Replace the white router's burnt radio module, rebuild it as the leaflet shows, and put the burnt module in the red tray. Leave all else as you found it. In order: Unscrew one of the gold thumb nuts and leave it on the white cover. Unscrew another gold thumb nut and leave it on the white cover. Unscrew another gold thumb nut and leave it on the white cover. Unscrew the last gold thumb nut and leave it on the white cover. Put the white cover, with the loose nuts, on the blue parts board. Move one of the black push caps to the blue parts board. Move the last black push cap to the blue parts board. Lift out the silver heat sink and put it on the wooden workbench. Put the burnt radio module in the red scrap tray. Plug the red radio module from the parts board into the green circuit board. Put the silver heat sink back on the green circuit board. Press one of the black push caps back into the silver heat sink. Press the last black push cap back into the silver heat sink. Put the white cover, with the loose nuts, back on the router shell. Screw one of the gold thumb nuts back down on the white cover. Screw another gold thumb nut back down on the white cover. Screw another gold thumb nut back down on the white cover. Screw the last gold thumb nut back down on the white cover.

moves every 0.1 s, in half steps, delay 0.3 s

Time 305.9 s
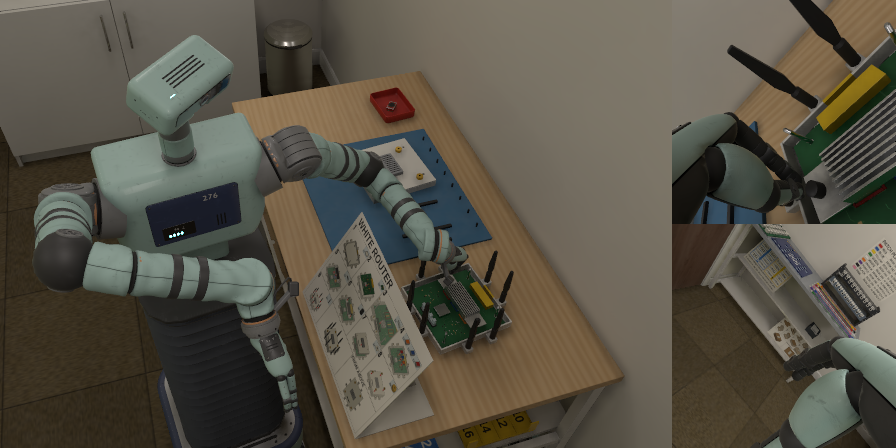C548 R482764392500600500540500408080t513490603i518589604m503590605e402695404 L583834510493599510417500444000t511466604i514457605m506463555e526788556

L498490500
Li501503499
Lt501496498
hold
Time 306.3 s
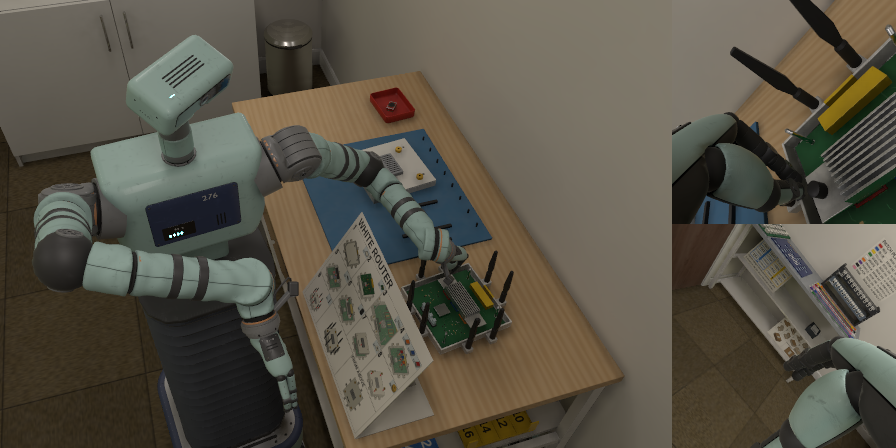C548 R483764392500600500540500408080t513490603i518589604m503590605e402695404 L583833510493599510417500444000t511466605i515458605m506463557e526788556

hold
Lt501502500i500496501m500501503
Lt500517503i499480503m499500518
L496496501t499529502i501464501m498479541
Lt500541499i503463499m498457543
Lt501532497i503471496m499449528
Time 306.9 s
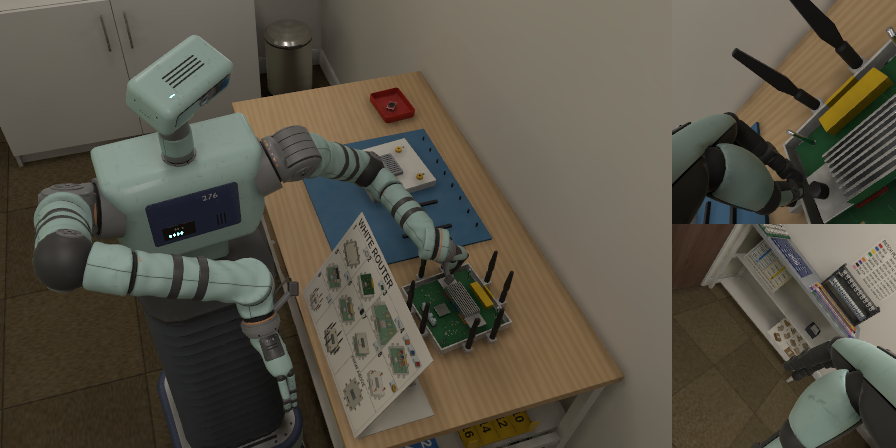C548 R482764392500600500540500408080t513490603i518589604m503590605e402695404 L583833510493599510417500444000t512467604i515455606m506464559e526788556

hold
Lm500483500
Lm500494499
hold
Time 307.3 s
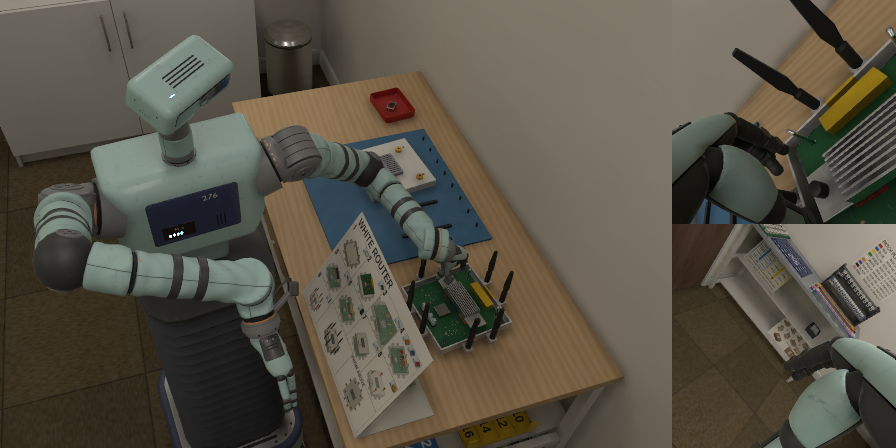C548 R482764392500600500540500408080t513490603i518589604m503590605e402695404 L583833510493599510417500444076t512506604i518414605m503421606e526788556

hold
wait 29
L498480502t500490502i500505501m500505500
L498460509t500484502i500511501m500511500
L497448537498502498500t500485501i500511500m500512500e494474536
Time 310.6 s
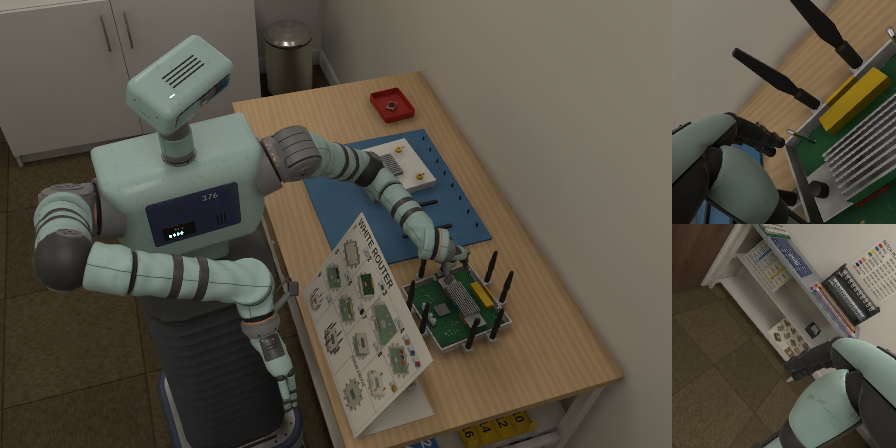C548 R482764392500600500540500408080t513490603i518589604m503590605e402695404 L583833510493599510417500444081t512511603i518412605m503411605e526788556

L496444568t500496500i500507499m500511500e483458560
L495450591498504498500t500498499i500500499m500505500
L495462603498504498500t500499500i500499500m500501500
L494468607498504498500t500489500i500505500m500501500
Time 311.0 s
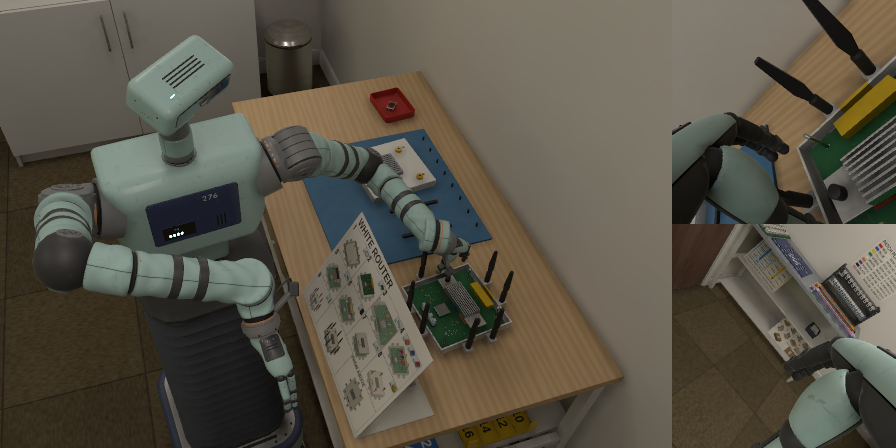C548 R483765392500600500540500408080t513490603i518589604m503590605e402695404 L583825515494599509417500445061t513496605i518424606m504422605e524783564

L494470609498504498500t500498500i500502500m500502500
L492472607499504496500t501493500i500504500m500503500
L488476608499504496500t500504500i500500499m500501500e417496534
L480482608497506496500i500500499e407528513
